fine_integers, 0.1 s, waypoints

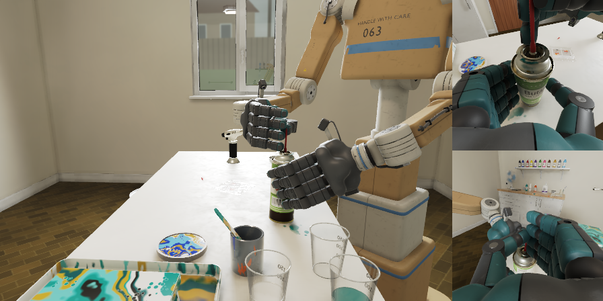R 615 -16 241, 37 93 -7, 93 -36 6, 0, tips 0 -8 177, 43 8 182, 14 8 182, -14 8 182, -43 8 182. L 622 13 104, 33 -82 -46, -93 -37 0, 59, tips 0 52 180, 43 -32 183, 14 -32 183, -14 -32 183, -43 -32 183. Camera 1227 492 365, -62 -75 -22, -77 64 -1
61541,-1640,24138,-15202,-10985,-14812,0,0,-750,17678,4273,817,18237,1424,818,18238,-1424,818,18238,-4273,815,18237,62166,1350,10416,18872,-12800,11395,5865,0,5210,17990,4273,-3235,18322,1425,-3243,18324,-1424,-3233,18322,-4273,-3230,18321

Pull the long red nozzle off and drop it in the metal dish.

61601,-1575,24024,-15180,-10936,-14825,0,0,-1341,17965,4273,1164,18335,1424,1166,18336,-1424,1166,18336,-4273,1162,18334,62015,1250,10228,18870,-12901,11451,4453,0,3563,17834,4273,-2566,18190,1424,-2569,18191,-1424,-2466,18142,-4273,-2565,18190
